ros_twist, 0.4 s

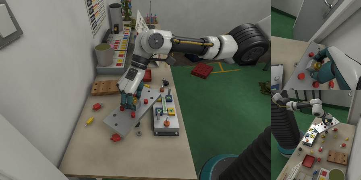R 601 -360 148, 0 0 -100, 83 56 0, 24, tips 15 27 124, 24 66 125, 6 66 125, -10 42 56, -22 42 51. Base. Camera 701 2 550, -21 -71 -67, -95 32 -4

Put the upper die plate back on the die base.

twist: {linear: {x: -0.176, y: -0.047, z: 0.006}, angular: {x: 0.00, y: 0.01, z: 0.69}}
gripper: {position: 0.009}
thumb: {thumb_x: 0.000, thumb_y: 0.000, thumb_z: 0.000}
index: {index_x: 0.000, index_y: 0.000, index_z: 0.000}
middle: {middle_x: 0.000, middle_y: 0.000, middle_z: 0.000}
ring: {ring_x: 0.000, ring_y: 0.000, ring_z: 0.000}
little: {little_x: 0.000, little_y: 0.000, little_z: 0.000}
cmd_vel: {linear: {x: 0.000, y: 0.000}, angular: {z: 0.000}}
